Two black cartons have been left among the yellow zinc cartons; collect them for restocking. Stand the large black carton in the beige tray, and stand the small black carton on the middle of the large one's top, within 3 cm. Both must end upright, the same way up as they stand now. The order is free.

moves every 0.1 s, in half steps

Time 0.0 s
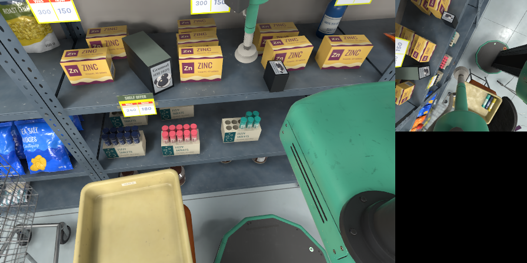C552 R522569352508596525561515422040e573454306

R503500501
R503504501
R502516499e498518501
R502534499e500536500
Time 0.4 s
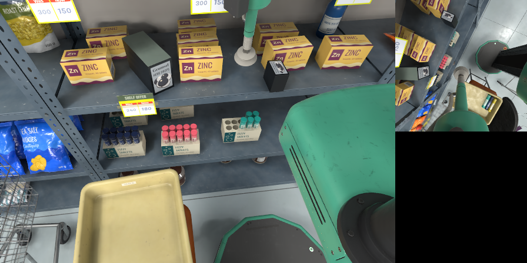C552 R522572352509596525561515422040e573456306

R503546501e498544501
R503550501e493544504
R503546501e494542502
R502542499e498542501
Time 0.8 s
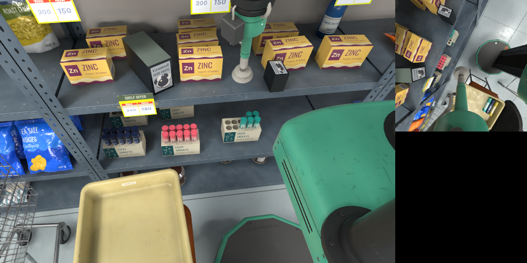C552 R522581352509596525561515422040e572466306

R502540499e500542500
R504534501e504540499
R503520501e507534496
hold
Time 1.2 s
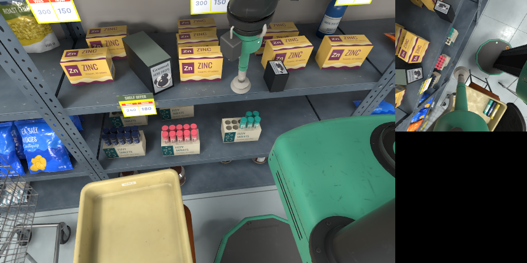C552 R522589352509596525561515422040e573474306

hold
hold
hold
hold
R492508520501494510500
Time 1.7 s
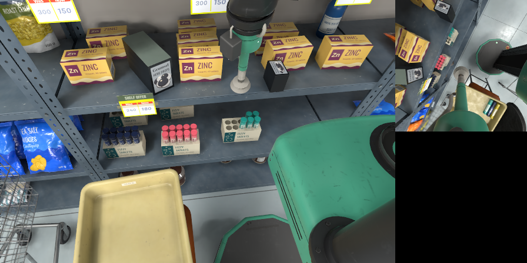C552 R522588352509596525561515422040e573474306

R481516538502490518500
R473522551504488524500
R467526558507484527500
R463526559510484530500
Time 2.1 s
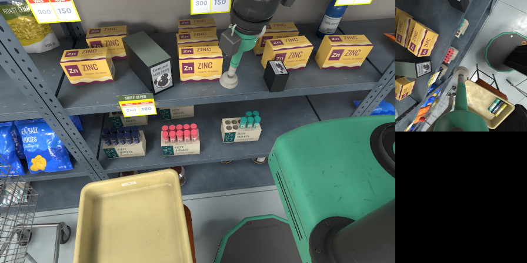C552 R516593363490596528565527429040e572475309

R463528559513484532500
R463528559516484530500
R463528554518488528500
R472516537515492518500
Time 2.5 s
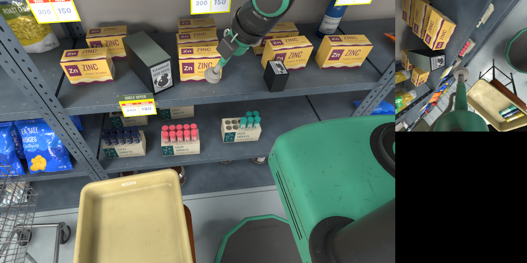C552 R507600375466587535563549440040e566478317

R484506520510496511500
R492504513509498508500
R495506510508500506500
R494506513508500506500
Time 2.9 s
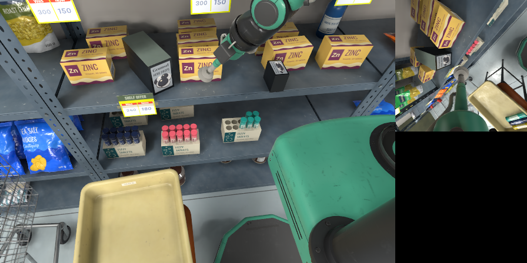C552 R504602379460583539561556444040e565481319

R491508511508498506500
R491510509506498504500
R491506511506498504500
R486508515509498508500
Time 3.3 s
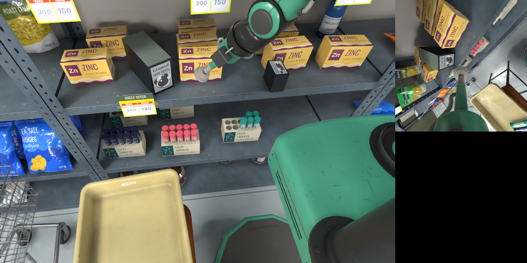C552 R501604381456579543560561448040e562483322

R480514522516498509500
R475518525520498510500
R469522527523498511500
R463524529530500513500
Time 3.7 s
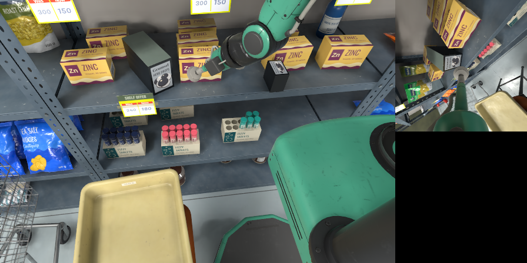C552 R495608387450569552556572459040e555489327

R460526530534500514500
R457524529534500512500
R459522529534502512500
R460522526536502513500
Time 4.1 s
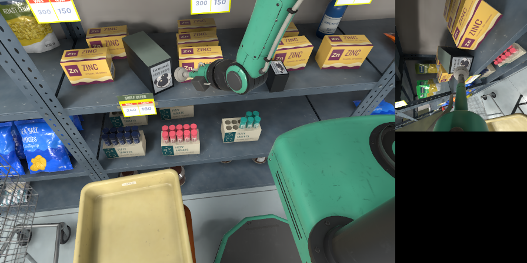C552 R485613393445549568548585478040e540503334

R463522521536502513500
R464518518534502512500
R468516517529502511500
R475512513525502511500
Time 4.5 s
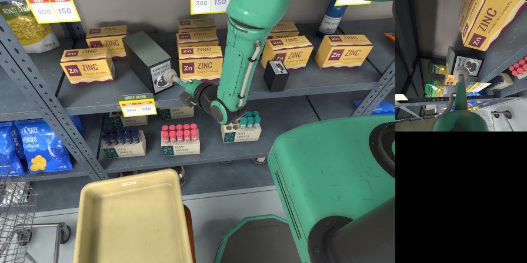C552 R476618398443526578540592499040e529522336

R485508507519502506500
R495502504
Re528516482
R502498499
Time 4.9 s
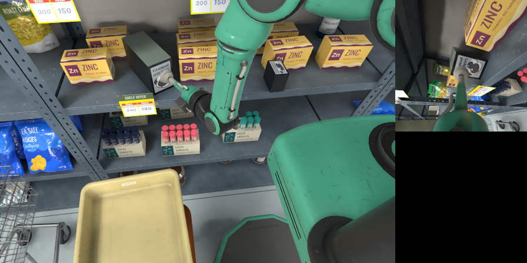C552 R474620399443518580538592507040e526529336

Re530512482
Re529512480
Re529512480
Re529512480
Re529512480
Re529512480
R504496499
Re531510479
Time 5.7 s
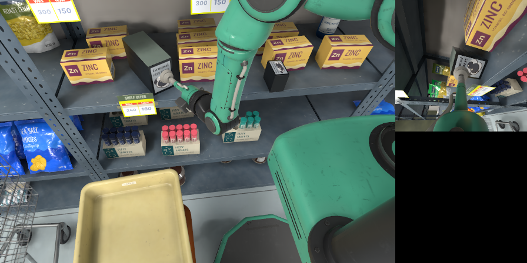C552 R474619399443518580538592506040e526529336

R504498499
hold
Re530512482
Re530512482
Re530512482
Re530512482
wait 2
R494504521503500503500
R486510540506500504460
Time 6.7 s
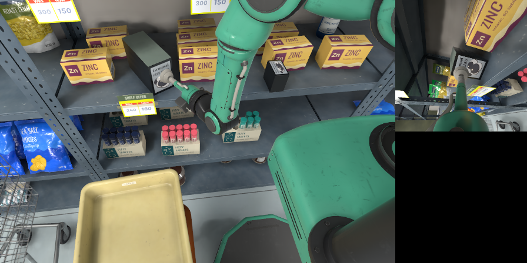C552 R474620401443516580537593507040e526530337

R483510544
R482506535503498501500
R485500526
R491498518501500502500
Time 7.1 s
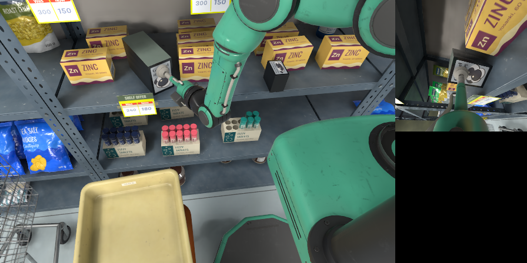C552 R469622409442514580536593510000e526535342

R496498508
hold
R494504508
hold
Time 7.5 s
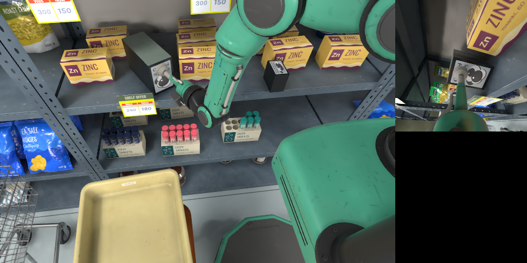C552 R469621409442512581535593511000e526537342

R496500508
R495478504501498502500
R490454501506494504500
R488428489508486506500
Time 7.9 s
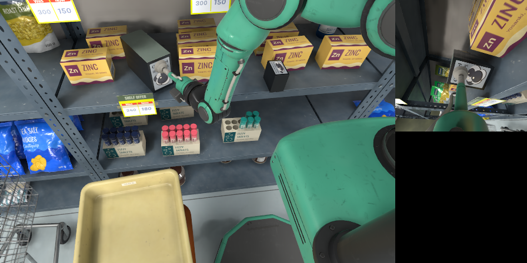C552 R468617410440511579534593512000e527534343

R496424470506478504500
R515444444504472505500
R530468418503470503500
R531486403503472501500
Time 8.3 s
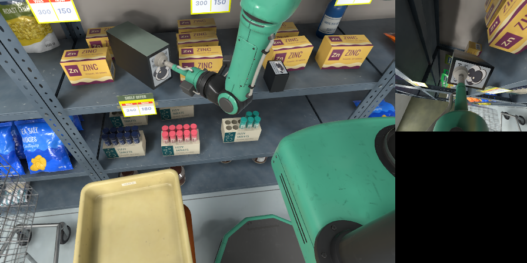C552 R472605397425509566529594520000e535522343

R521492398501472502500
R509500396501470502500
R501504396503470503500
R497514396503468501500
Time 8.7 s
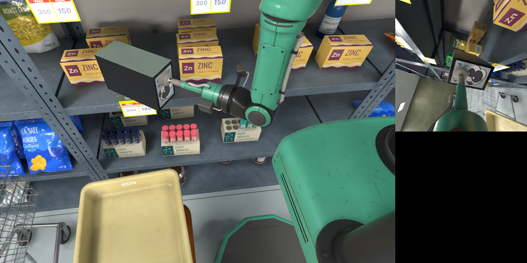C552 R476604374412508547523594527000e537520341

R493524397501468502500
R492536401501466502500
R495550405501466502500
R496560413501468502500
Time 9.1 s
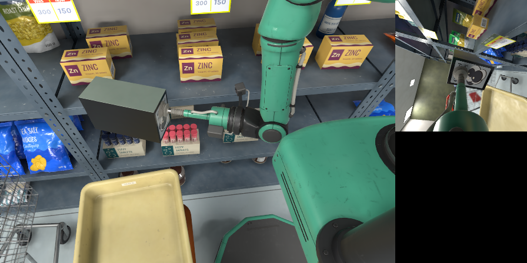C552 R476612352403508523515594532000e535528342

R495568415500468500500
R495574422500468500500
R494578426500468500500
R494580430500470500500
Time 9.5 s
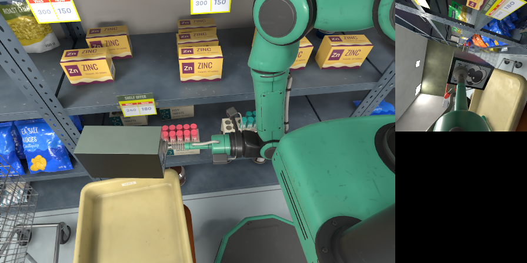C552 R475628334400508498507594534000e533545344

R496582436501472502500
R497584446501476502500
R495582460500480500500
R495572472500486500500
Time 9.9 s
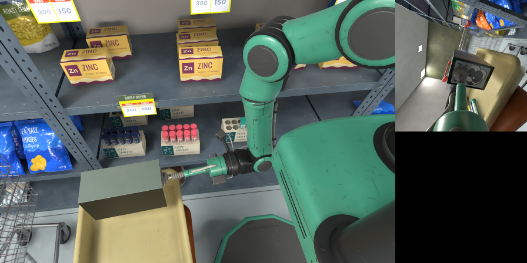C552 R474647322403507478499594535000e532563343

R496562482500492500500
R499548490
R498532494
R499516498500500500500
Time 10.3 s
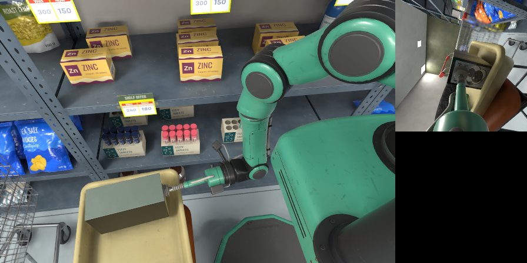C552 R474658320404508475498594535000e533574342

hold
hold
hold
R497498497499500504500
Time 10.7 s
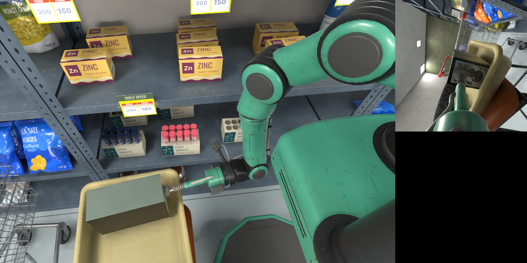C552 R474659320404508475499594535000e533574342

Re496506508
hold
hold
R499502498
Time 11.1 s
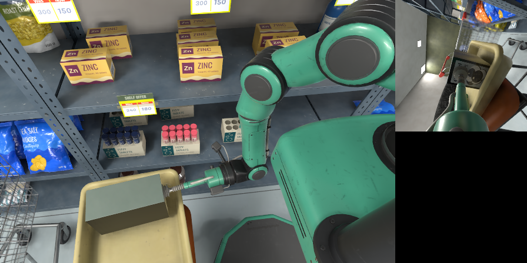C552 R474659320404507474498594535000e533575342

R499506498
R499508498
R497510499
R499510498
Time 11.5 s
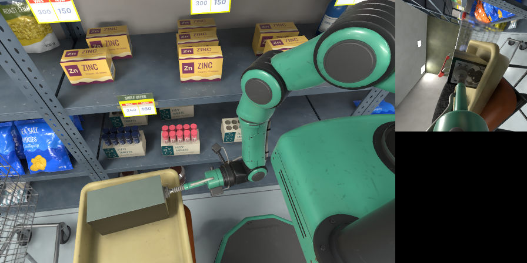C552 R474661320404507474498594535000e533577342

R499510498
R497510499
R497510499
R499510498
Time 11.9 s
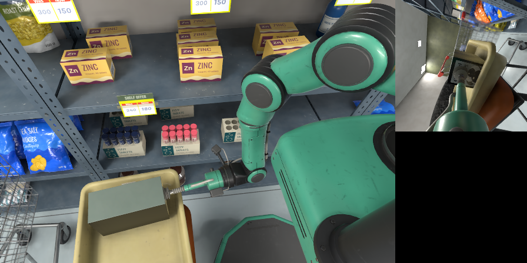C552 R474663320404507474497594535000e534579341

R499498498
R497498499
hold
hold
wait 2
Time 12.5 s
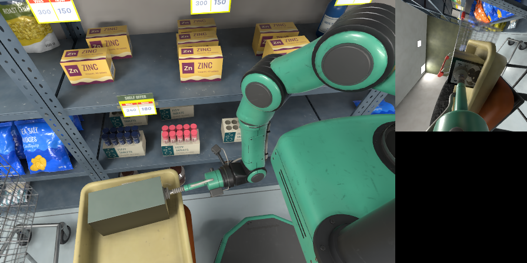C552 R474663320404507475498594535000e534579341

R499500498500500500530
hold
hold
hold
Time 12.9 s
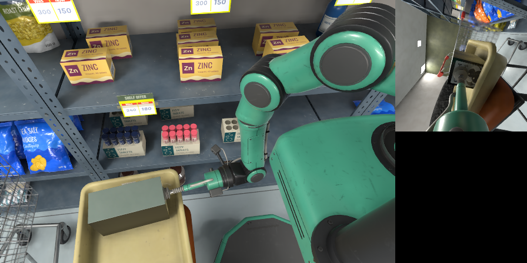C552 R473663320404508474498594535040e534579342

hold
hold
hold
hold
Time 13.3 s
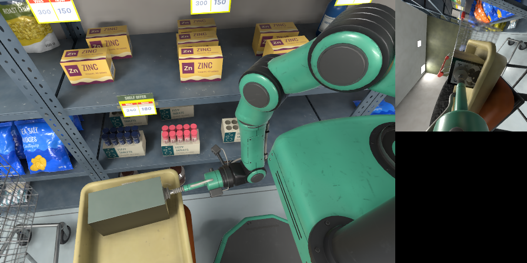C552 R474663320404507475498594535040e534579342

R519482513501504496500
R537464528503510489500
R546458544504518482500
R551462552503522478500
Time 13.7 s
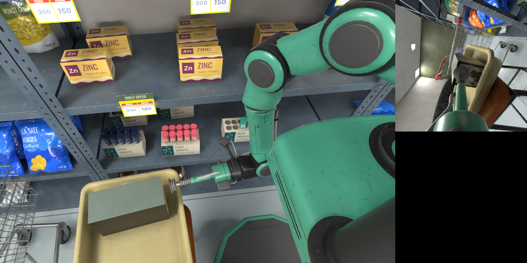C552 R480657326403516483509593536040e537568348

R553468556503524476500
R554474560501528477500
R554478562501530477500
R557482563499530479500
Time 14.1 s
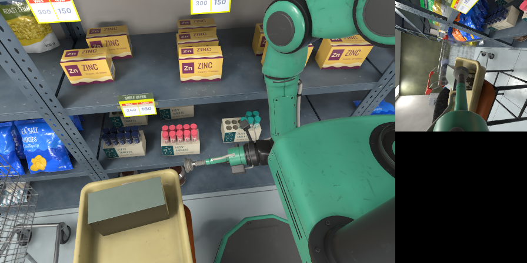C552 R492651339406534503533588533040e544551354

R560484564497530480500
R560484564496532482500
R558482565497534484500
R558482565497536486500
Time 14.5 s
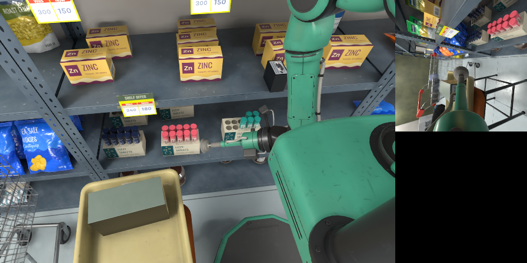C552 R505648354415547524552583520040e552539357

R558484567496536489500
R560484566496538493500
R561484568499538496500
R561484568499538498500
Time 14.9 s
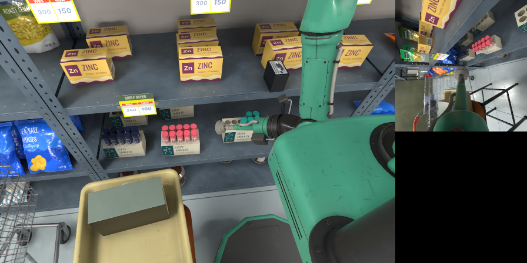C552 R517644369428553545560580502040e558532358

R563484568500538500500
R565484567503538501500
R568484564508538504500
R568484559508538506500
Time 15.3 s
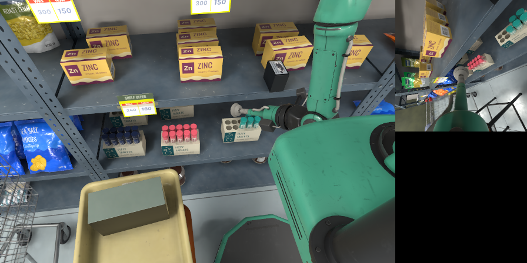C552 R531641384443551565557581487040e564529360

R570484552511536507500e516518511
R571484548515534508500e515528518
R572486537518532509500
R569486530522532509500
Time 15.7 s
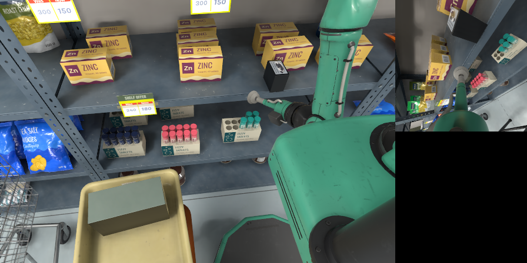C552 R547638395459540582547586481040e569534363

R568486520524530509500
R563488511524526509500
R554492503522522508500
R542494499518516504500
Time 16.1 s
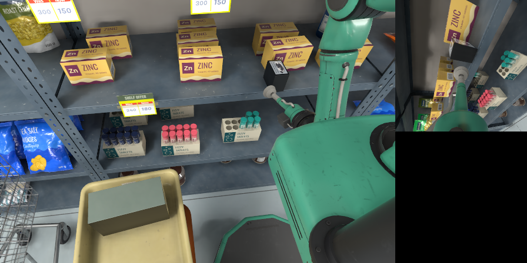C552 R560635398475523594538592488040e572546364

R525496498511510503500e504522492
R510498499e499506492
Re497498497
R502498499
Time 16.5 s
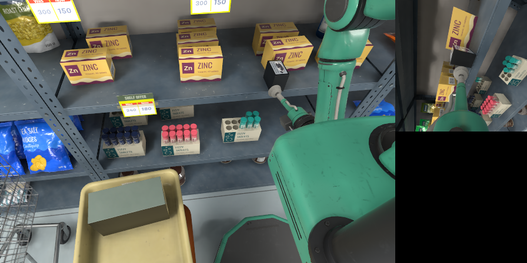C552 R563635398478518596537593491040e572549362

R504500501
R518500509507506502500
R532498521515512501460
R534498531515512501500
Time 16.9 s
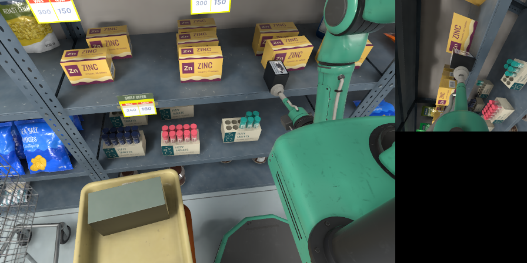C552 R566635401483512598536593495040e574552363

R527498537513510502500
R518498534509508501500
R506498525504504501500e503492476
R500498513
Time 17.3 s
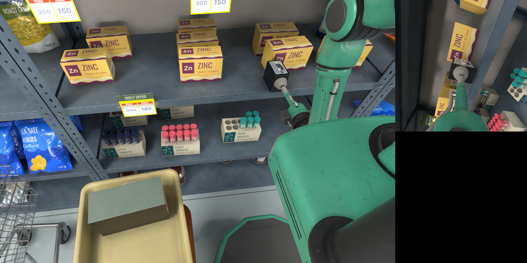C552 R570635408488505599535594499000e575554361

R501498504
hold
hold
hold
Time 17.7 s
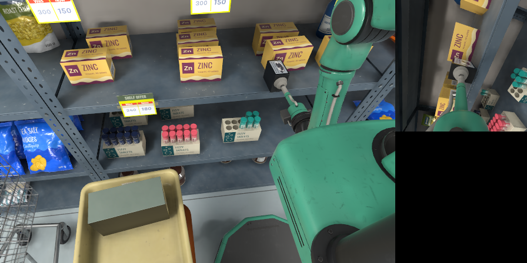C552 R570634408488505599535594499000e575554360

R503500501
R496492493502496499500
R486480484504490501500e512492485
R471476476505480503500
